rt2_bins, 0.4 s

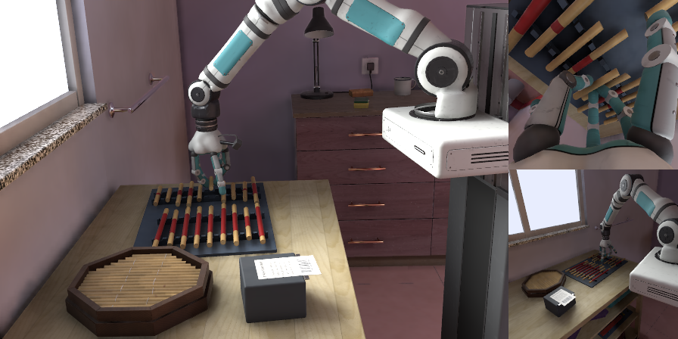R 586 -302 56, 0 0 -100, 100 -7 0, 11, tips 0 -14 146, 100 -33 139, 8 11 146, -8 11 146, -101 -33 139. Base. Camera 649 1249 588, -11 -94 -31, -99 13 -4

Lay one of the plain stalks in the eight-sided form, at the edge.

0 129 130 134 128 126 143 255 128 128 128 127 128 129 128 128 128 128 128 128 130 129 129 128 128 128
